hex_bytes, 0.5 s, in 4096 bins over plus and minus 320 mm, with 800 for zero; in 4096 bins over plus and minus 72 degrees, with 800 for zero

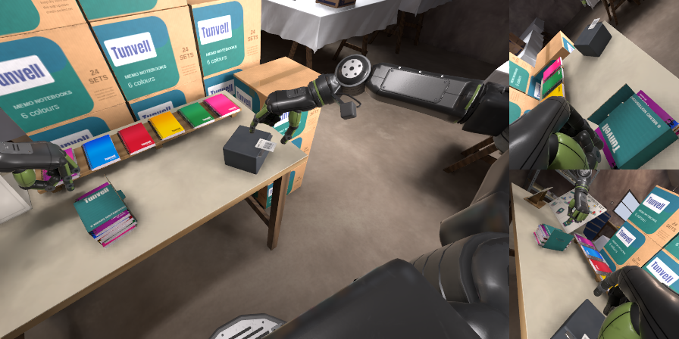R 35 362 436, -35 94 0, -93 -35 5, 48, tips 15 3 125, 15 89 125, 6 44 74, -10 40 66, -22 39 60. L -414 396 297, -4 100 5, -77 0 -64, 0, tips 21 -44 81, 17 -49 125, 6 -44 74, -10 -40 66, -23 -39 60. Base. Camera 1321, 0 75 66, 100 0 0

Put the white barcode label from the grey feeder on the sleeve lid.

72C75683364C748A3ECDF80086680080079A7FF800800800800800800800800800800800800800800800FFF800800800800800800800800800800800800800800800800800800
